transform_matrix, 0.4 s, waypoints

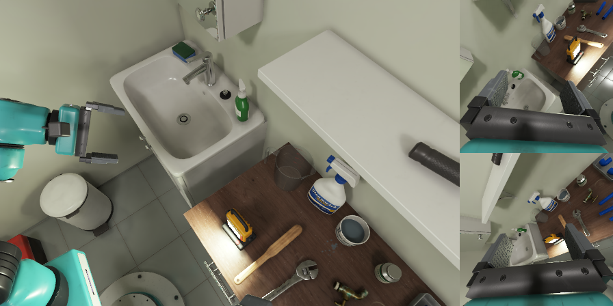R 549 -219 507, 83 25 -50, -13 -79 -60, 94. L 476 240 427, 81 -34 -49, -59 -53 -61, 94. Camera 546 -160 922, 21 42 -88, 86 -51 -3
right matrix: 0.547 -0.133 0.827 0.549 -0.567 -0.786 0.248 -0.219 0.617 -0.604 -0.505 0.507; gripper: 0.094
left matrix: 0.048 -0.590 0.806 0.476 -0.780 -0.526 -0.338 0.240 0.624 -0.612 -0.486 0.427; gripper: 0.094

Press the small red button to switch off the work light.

right matrix: 0.547 -0.133 0.827 0.549 -0.567 -0.786 0.248 -0.219 0.616 -0.604 -0.505 0.507
left matrix: 0.010 -0.839 0.544 0.495 -0.831 -0.309 -0.462 0.133 0.556 -0.447 -0.701 0.310
